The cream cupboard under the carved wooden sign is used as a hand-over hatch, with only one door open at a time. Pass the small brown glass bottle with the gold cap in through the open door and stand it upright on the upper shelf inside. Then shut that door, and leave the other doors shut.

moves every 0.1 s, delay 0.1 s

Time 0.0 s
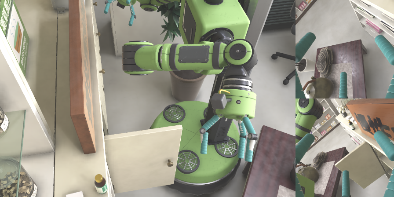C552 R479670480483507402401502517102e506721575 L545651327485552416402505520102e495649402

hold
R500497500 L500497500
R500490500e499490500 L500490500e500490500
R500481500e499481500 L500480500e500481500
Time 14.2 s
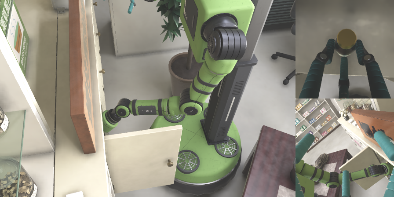C552 R479656480483507402401502517102e507707575 L437793429429569487451464579038e543733427

L500502500500500500523
hold
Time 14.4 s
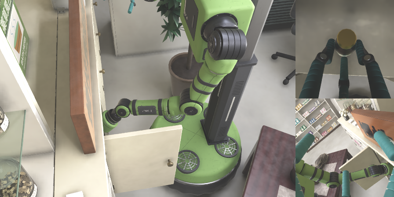C552 R479656480483507402401502517102e507707575 L437793429429569487451464579038e543733427

hold
hold
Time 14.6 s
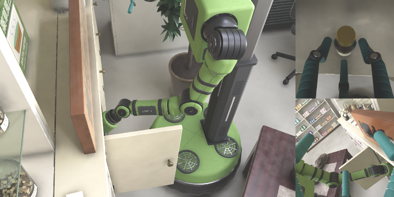C552 R479656480483507402401502517102e507707575 L437794429429570487451464579061e543733427

L501499501
L508495502
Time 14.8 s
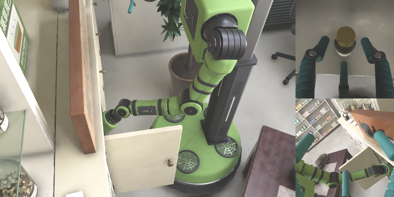C552 R479656480483507402401502517102e507707575 L437794429429569487451464579061e543733428

L516491503
L527487505500500502500
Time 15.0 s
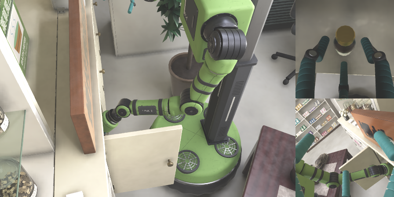C552 R479656480483507402401502517102e507707575 L438793429429569487451464579061e544733428

L534485506499500504500e543507505
L540484507499500506500e551506508
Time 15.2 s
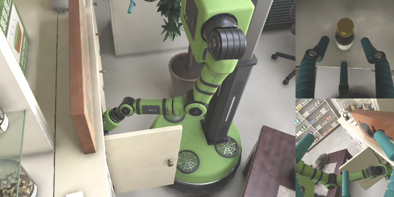C552 R479656480483507402401502517102e507707575 L442791430429569488451464579061e548734427

L543484508498500507500
L542485507498500507500
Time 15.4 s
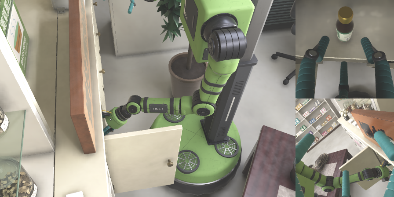C552 R479656480483507402401502517102e506707575 L450788431426566487453462580061e560735429

L537487507498500507500
L526491504499500505500
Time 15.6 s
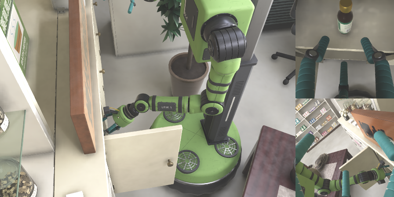C552 R479656480483507402401502517102e506707575 L456785433423563487454461580061e568735430

hold
hold
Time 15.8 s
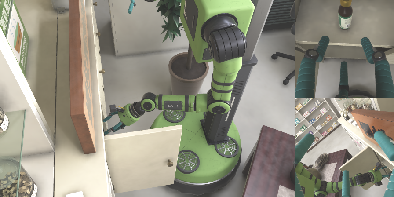C552 R479656480483507402401502517102e506707575 L459784433422561486455461580061e571735430

L501500500
hold
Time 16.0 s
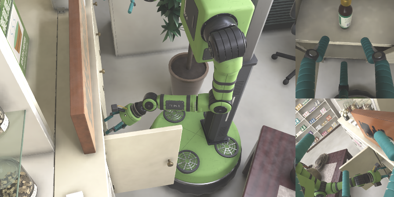C552 R479656480483507402401502517102e506707575 L460784433422561486455460580061e572735430

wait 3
L500501501
hold
hold
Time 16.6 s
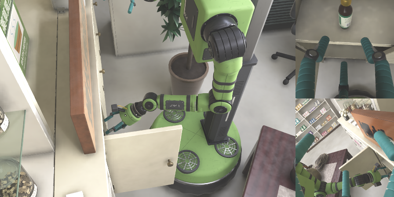C552 R479656480483507402401502517102e506707575 L460784433422561486455460580061e572735431

L500500501
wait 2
L503486495501500498496
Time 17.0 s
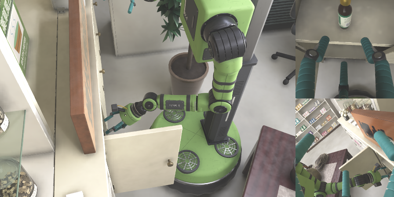C552 R479656480483507402401502517102e506707575 L460784433422561486455460580061e572735431

L507472489502501496489
L511454482503503494500e509498466
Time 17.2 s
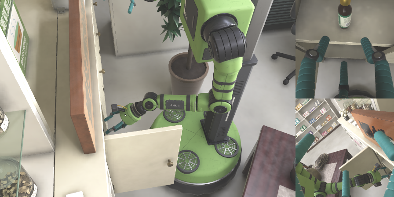C552 R479656480483507402401502517102e506707575 L460783433422562486455461580053e573735429

L514445478505504493493e508497459
L515437476506506493500e505495453
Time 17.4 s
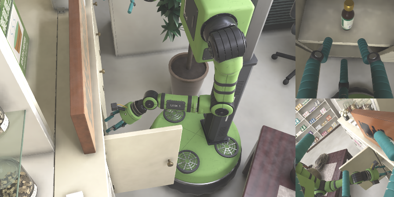C552 R479656480483507402401502517102e507707575 L462776430424564488454461580047e574734423

L516434474507508494494e502493449
L516433472508509495500
